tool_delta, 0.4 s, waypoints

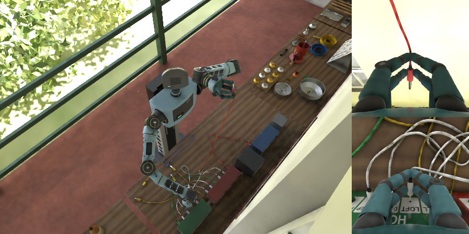R 5 1744 398, -5 100 5, 68 0 74, 0, tips 19 -3 132, 19 7 134, -19 11 131, -19 -11 131. L 232 979 741, 71 -16 -69, 70 0 72, 0, tips 19 6 130, 19 -5 131, -19 -12 131, -19 12 131. Base. Camera 2594, -4 85 53, 100 5 0

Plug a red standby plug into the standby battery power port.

R500502500t500521488i500466478m500474486r500526485 L500500500t500482489i500529480m500531481r500468481 B500500500
